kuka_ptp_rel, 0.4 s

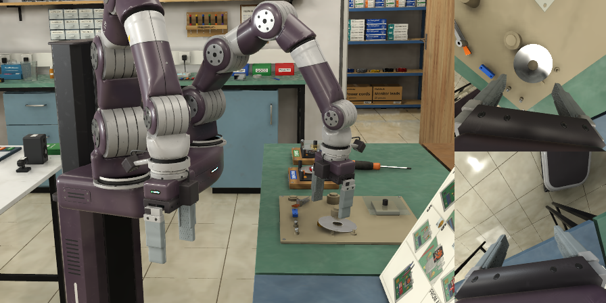R joints 41 5 22 119 0 33 -41, 285 -383 139, 0 0 -100, 0 100 0, 94. L joints -11 32 16 101 -7 38 -111, 429 133 67, -10 9 -99, 79 -59 -13, 94. Torso joints 672. Base. Camera 770 -1222 529, -40 89 -23, 91 41 -2

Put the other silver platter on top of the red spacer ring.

R: PTP_REL {A1 0.06, A2 -0.01, A3 0.00, A4 0.01, A5 0.03, A6 -0.01, A7 -0.08}
L: PTP_REL {A1 6.67, A2 6.14, A3 -1.75, A4 -5.99, A5 9.71, A6 6.78, A7 -25.49}
